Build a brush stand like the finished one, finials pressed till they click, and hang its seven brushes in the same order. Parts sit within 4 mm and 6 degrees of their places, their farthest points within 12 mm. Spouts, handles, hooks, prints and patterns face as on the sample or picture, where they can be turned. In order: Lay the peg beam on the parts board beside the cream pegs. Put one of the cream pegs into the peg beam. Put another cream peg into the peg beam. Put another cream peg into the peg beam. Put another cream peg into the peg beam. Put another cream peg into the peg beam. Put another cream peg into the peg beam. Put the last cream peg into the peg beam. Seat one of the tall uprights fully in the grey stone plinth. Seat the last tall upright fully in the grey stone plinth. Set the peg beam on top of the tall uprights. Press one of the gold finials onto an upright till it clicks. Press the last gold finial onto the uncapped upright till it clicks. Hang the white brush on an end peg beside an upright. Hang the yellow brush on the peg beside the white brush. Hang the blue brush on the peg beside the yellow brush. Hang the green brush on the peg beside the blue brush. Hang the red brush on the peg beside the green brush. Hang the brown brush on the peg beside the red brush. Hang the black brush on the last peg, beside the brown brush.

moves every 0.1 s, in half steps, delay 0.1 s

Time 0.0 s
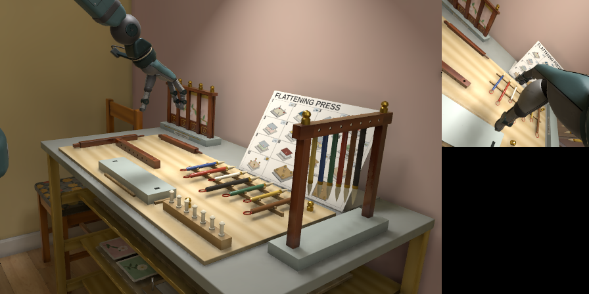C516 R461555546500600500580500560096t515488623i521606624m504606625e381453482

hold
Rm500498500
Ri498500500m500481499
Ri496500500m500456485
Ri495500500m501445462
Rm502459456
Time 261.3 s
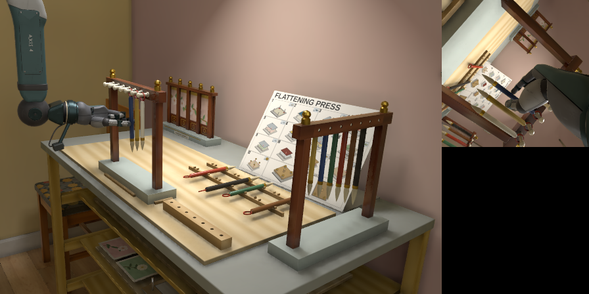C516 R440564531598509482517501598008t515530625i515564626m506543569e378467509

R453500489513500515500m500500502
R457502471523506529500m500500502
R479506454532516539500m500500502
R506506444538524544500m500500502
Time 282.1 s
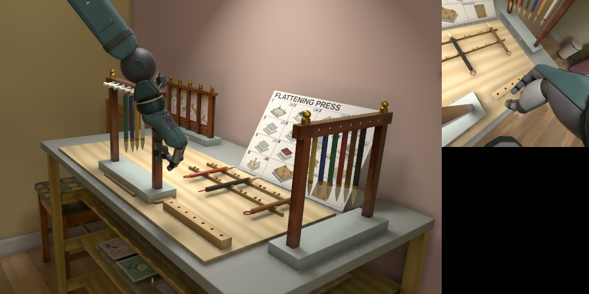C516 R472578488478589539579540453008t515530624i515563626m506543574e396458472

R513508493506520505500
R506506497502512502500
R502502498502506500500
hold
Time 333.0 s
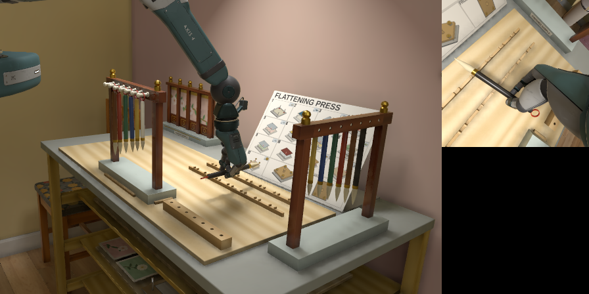C516 R508594523471582550553557437002t515534624i516558625m507544567e446470501

R494476419497480492500
R492484443497482492500
R492490463497484492500m500501498
R494496479499488494500
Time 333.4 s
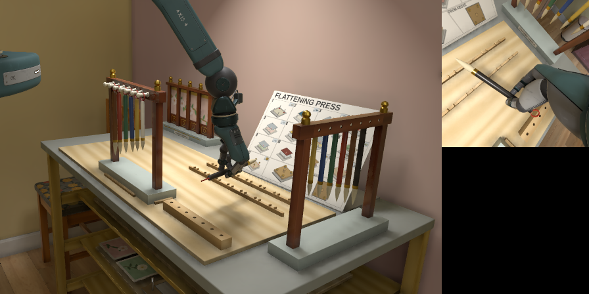C516 R507588506471585544565551444002t515534624i516558625m507544564e444462492

R497498490498494498500
hold
R500498498500498500500
hold
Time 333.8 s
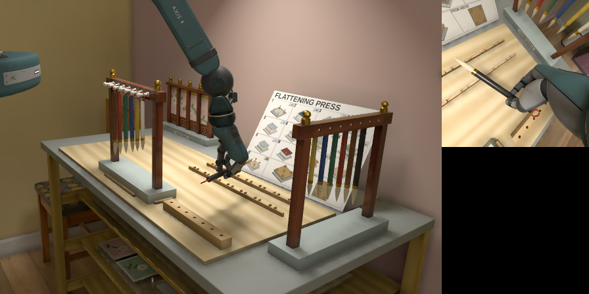C516 R506587503470586541569549447002t515534624i516558625m507545563e444460490

hold
hold
B497500499
B488500495
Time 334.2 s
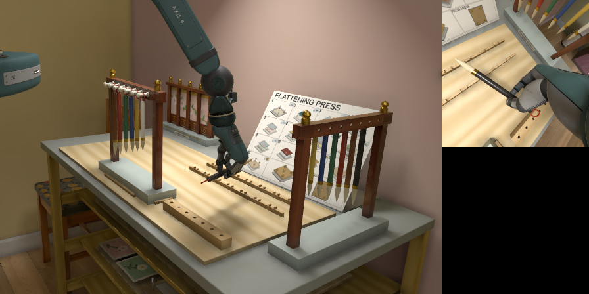C516 R506587503470586541570549448002t515534624i516558625m507545563e444460490

B475500490
B462501484
B450501479
B442501477
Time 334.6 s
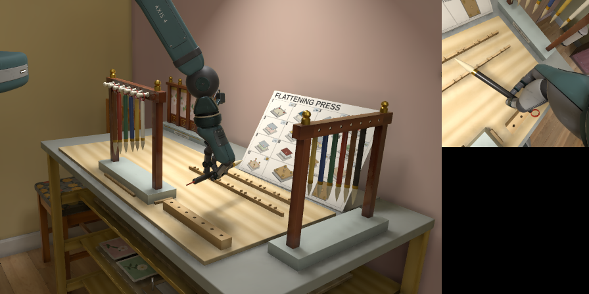C516 R495587497471586542568549445002t515534624i516558625m507545563e435460488

B437501476
B434502473
B434502473
R500500498 B438502475
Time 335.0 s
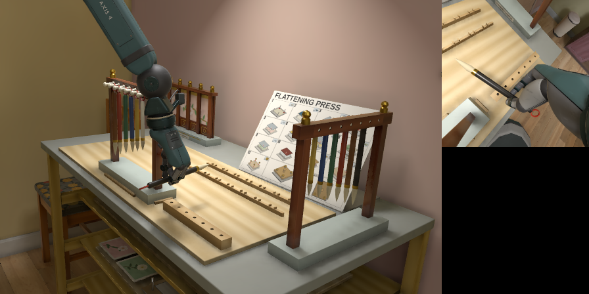C516 R469587486475586544563549440002t515534624i516558625m507545563e409460481

B445501479
B454501482
R502502502500500500500 B465501487
Rt502510497 B478500491
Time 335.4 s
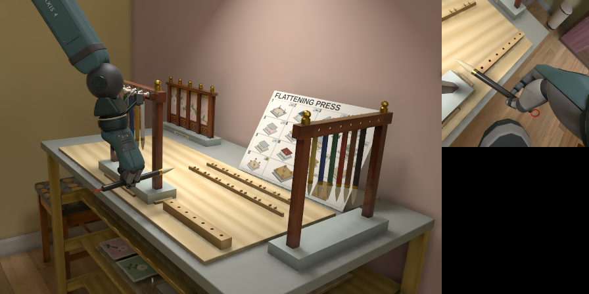C516 R447587479478586545560549437002t515534624i516558625m507545563e386460477

hold
hold
hold
hold
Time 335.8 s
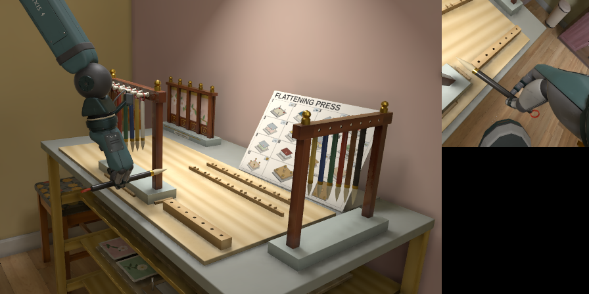C516 R444588478478586546559549436002t516534624i516558625m507545563e380460477

R498498500
hold
hold
R490498497498494496500
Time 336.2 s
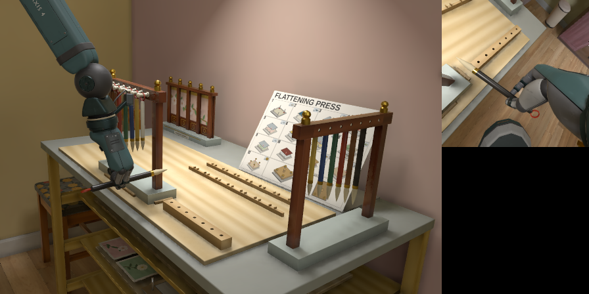C516 R444587478478586546559549436002t516534624i516558625m507545563e380460477

R476496496495484491500
R464492502491470485500
R457492512488460479500
R457488528484450476500
